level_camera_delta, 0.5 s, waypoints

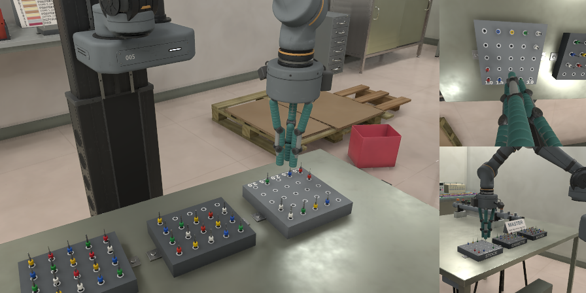R 133 388 695, -1 100 1, -29 0 -96, 15. Camera 484, -1 46 89, 100 1 0

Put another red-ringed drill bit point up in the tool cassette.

R556522527500500499500
